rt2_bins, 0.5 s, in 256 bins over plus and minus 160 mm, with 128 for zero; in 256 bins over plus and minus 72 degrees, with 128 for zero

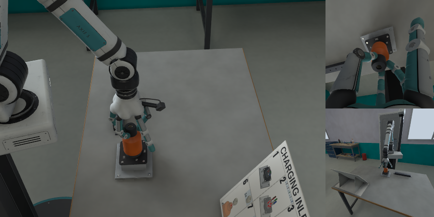R 379 -85 154, 0 1 -100, -100 -8 0, 32, tips 0 -23 145, 100 -32 140, 16 17 146, -10 24 146, -89 -29 145. Base. Camera 262 -932 1035, 18 70 -69, 96 -28 -3

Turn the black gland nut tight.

0 128 129 128 128 128 128 198 127 113 135 128 128 128 143 133 134 127 148 136 128 128 128 128 128 128
